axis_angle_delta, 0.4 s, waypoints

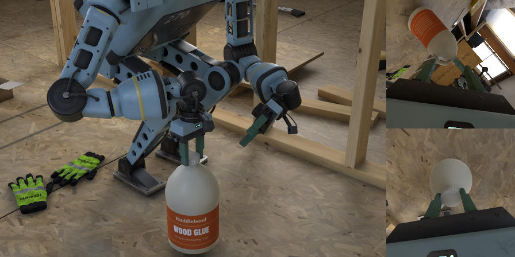R 388 -248 312, 0 0 -100, -7 -100 0, 44. L 424 -45 305, -4 -94 -33, 53 -30 80, 68. Camera 1280 -1220 1081, -60 66 -46, 74 67 -2

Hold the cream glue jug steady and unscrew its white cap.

right position: 0.8 3.0 0.4; rotation: 0.00 -0.01 1.00 26.7; gripper: 3.4
left position: 0.1 0.0 0.3; rotation: 0.09 -0.95 -0.30 11.7
